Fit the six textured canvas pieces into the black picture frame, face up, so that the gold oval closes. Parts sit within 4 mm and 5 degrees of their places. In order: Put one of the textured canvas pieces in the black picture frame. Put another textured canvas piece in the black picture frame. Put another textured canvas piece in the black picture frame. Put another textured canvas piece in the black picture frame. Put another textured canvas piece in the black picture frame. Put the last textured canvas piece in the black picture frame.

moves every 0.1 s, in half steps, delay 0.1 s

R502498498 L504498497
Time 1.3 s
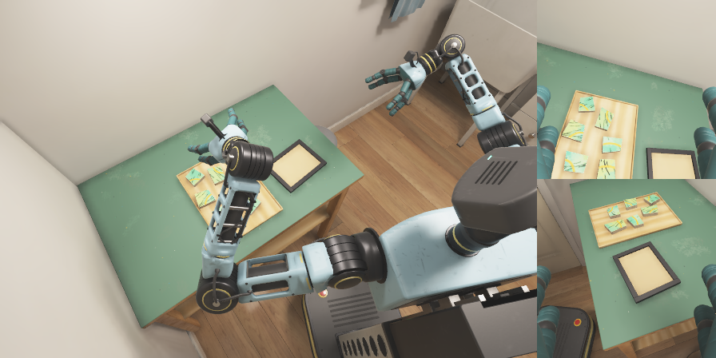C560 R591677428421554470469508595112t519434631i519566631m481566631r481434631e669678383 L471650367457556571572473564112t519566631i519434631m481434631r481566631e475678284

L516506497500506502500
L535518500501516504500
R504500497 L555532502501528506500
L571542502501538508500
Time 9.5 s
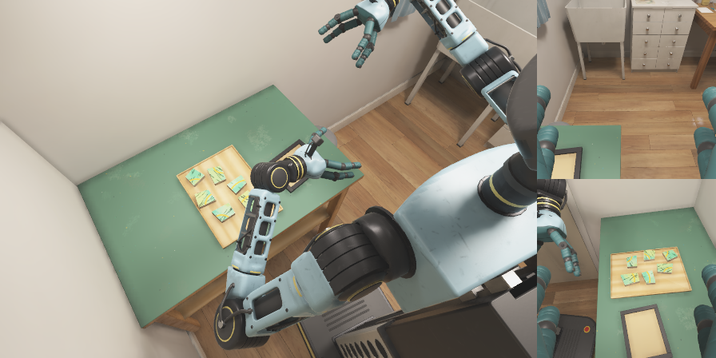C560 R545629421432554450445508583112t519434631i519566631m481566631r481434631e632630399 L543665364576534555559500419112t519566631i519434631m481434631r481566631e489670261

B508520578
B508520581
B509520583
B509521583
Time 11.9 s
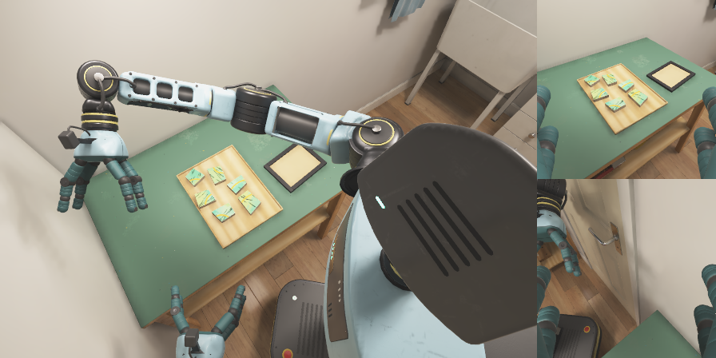C560 R426629311501554416400508504112t519434631i519566631m481566631r481434631e495630369 L472665276499534594600500501112t519566631i519434631m481434631r481566631e524670173

hold
hold
hold
hold
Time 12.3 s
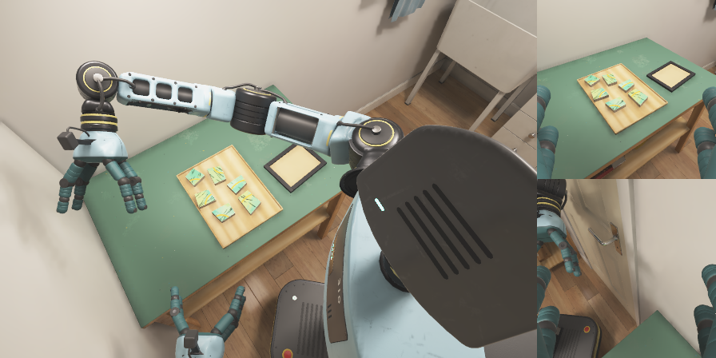C560 R426629311501554416400508504112t519434631i519566631m481566631r481434631e495630369 L472665276499534594600500501112t519566631i519434631m481434631r481566631e524670173

R502498498497504496500
R496496490492508491500
R493494483485516482500
R488490478477524474500
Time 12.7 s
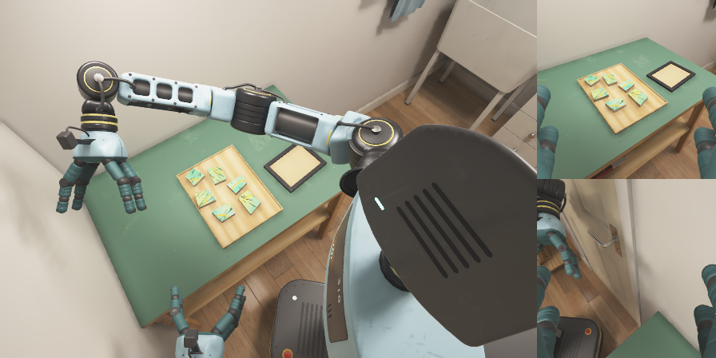C560 R426628310501553415401511506112t519434631i519566631m481566631r481434631e495630369 L472665276499534594600500501112t519566631i519434631m481434631r481566631e524670173

R481486473469532463500
R474480470461536452500
R469478471451540440500
R463474474441544427500
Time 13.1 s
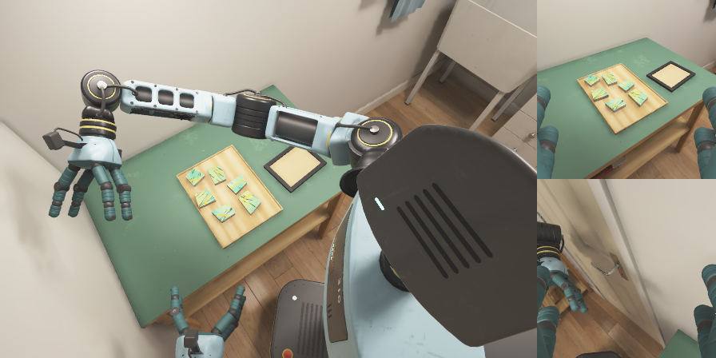C560 R422626305495538408407533519112t519434631i519566631m481566631r481434631e495634368 L472665276499534594600500501112t519566631i519434631m481434631r481566631e524670173

R456470481432546414500
R448470493422544402500
R443470508412540390500
R435478526400536380500
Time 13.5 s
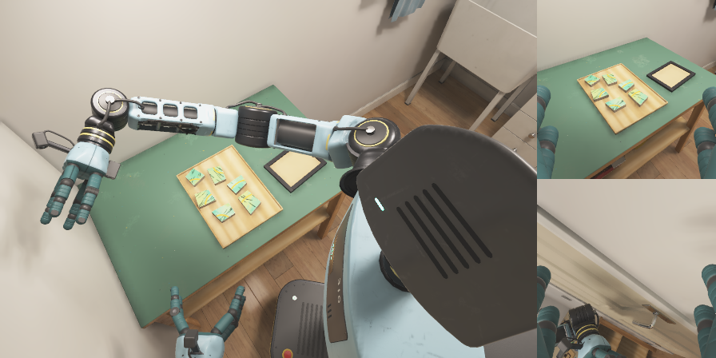C560 R414620301481507402442579517112t519434631i519566631m481566631r481434631e496641366 L472665276499534594600500501112t519566631i519434631m481434631r481566631e524670173

R429488547388530371500
R425504568375524366500
R422526589362516364500
R423552607351512366500e533566478
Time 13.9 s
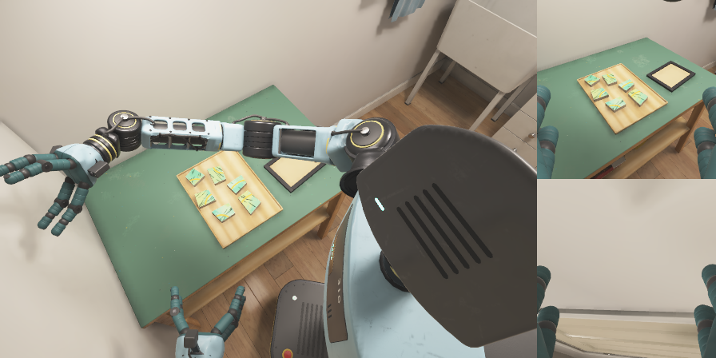C560 R401617308454473416513592463112t519434631i519566631m481566631r481434631e500651364 L472665276499534594600500501112t519566631i519434631m481434631r481566631e524670173

R430584622339508370500e536568473
R442616632328508378500e542568472
R457646636320510387500e544562474
R474674632313516397500e546558476
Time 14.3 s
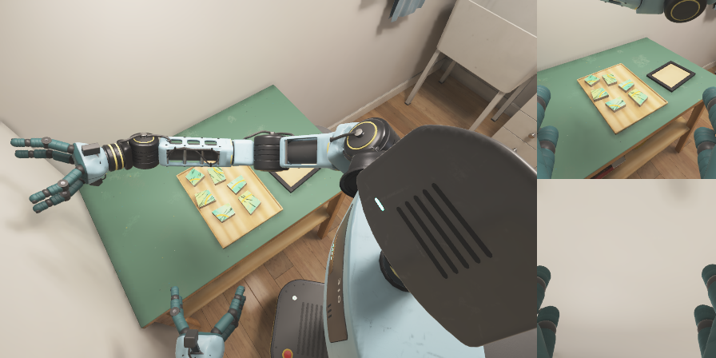C560 R386629329420461453552497414112t519434631i519566631m481566631r481434631e506662361 L472665276499534594600500501112t519566631i519434631m481434631r481566631e524670173

R496688637313524409500e546552476
R516686649319538426500e543546478
R538678658325552441500e540538483
R558672658336564454500e536532486
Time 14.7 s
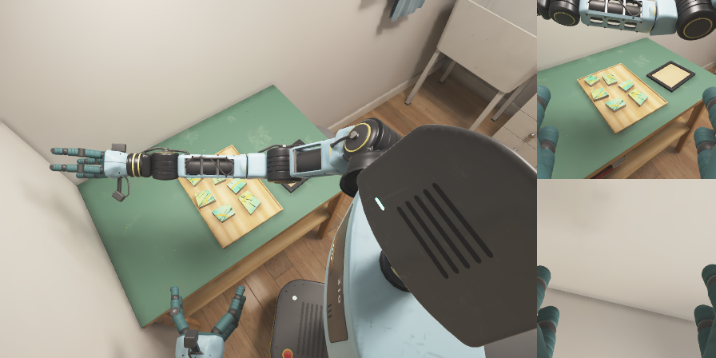C560 R383656350402484491519409462112t519434631i519566631m481566631r481434631e514671358 L472665276499534594600500501112t519566631i519434631m481434631r481566631e524670173

R577666647345572464500e534526486
R592656632359578472500e530522487
R602644616373584480500e526520487
R607630599387584483500e525518490
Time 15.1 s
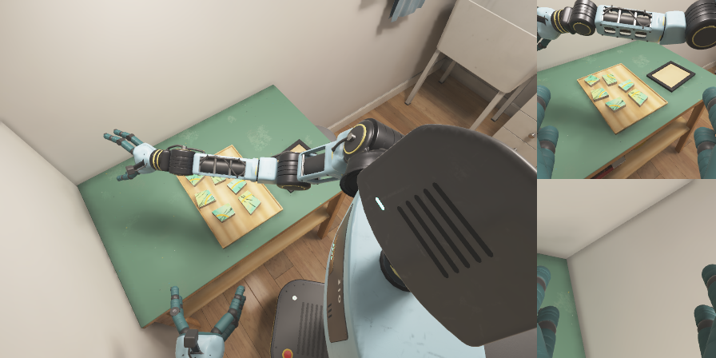C560 R394691381408527528497423564112t519434631i519566631m481566631r481434631e521676356 L472665276499534594600500501112t519566631i519434631m481434631r481566631e524670173

R608616581403582489500e521514492
R602600563419576490500e519512493
R594584549434570491500e515508493
R583568536446560493500e511508494
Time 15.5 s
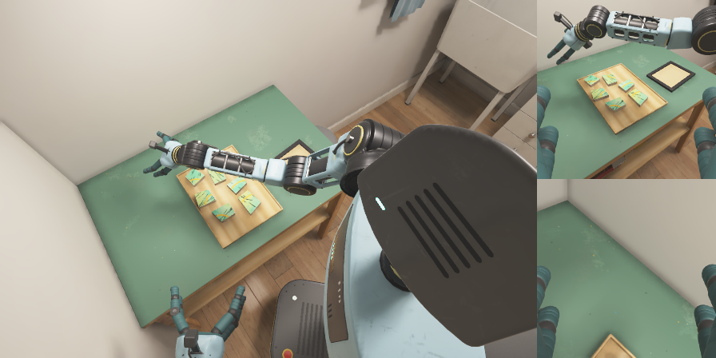C560 R412713396429557541532474591112t519434631i519566631m481566631r481434631e526679355 L472665276499534594600500501112t519566631i519434631m481434631r481566631e524670173

R570552526457550495500e510504496
R554538517469538495500e506504497
R534524510481526495500e502500500
hold
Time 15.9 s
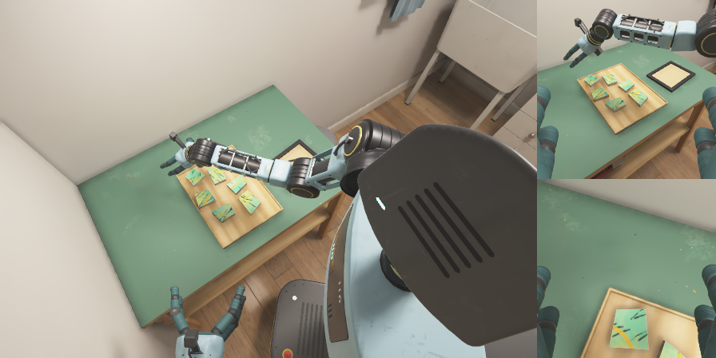C560 R425724401445572542559498581112t519434631i519566631m481566631r481434631e529681355 L472665276499534594600500501112t519566631i519434631m481434631r481566631e524670173

R509502503
hold
hold
hold
hold
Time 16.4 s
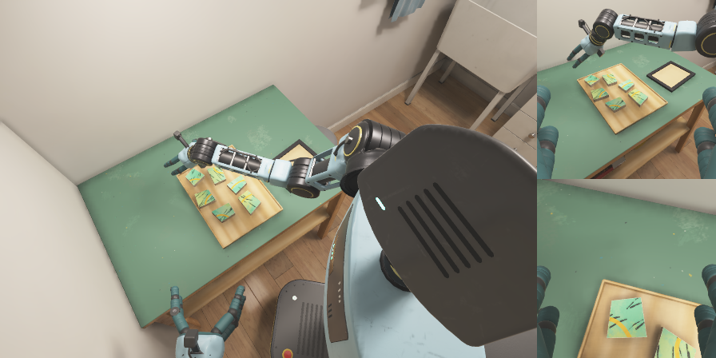C560 R427725402449574543564500577112t519434631i519566631m481566631r481434631e529681355 L472665276499534594600500501112t519566631i519434631m481434631r481566631e524670173

hold
R502498500
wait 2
R504542499t500503500i500497500m500497500r500503500
R504586499498500502500t500512500i500488500m500488500r500512500
R504618499t500512500
R502616500t500511500i500489500m500489500r500511500
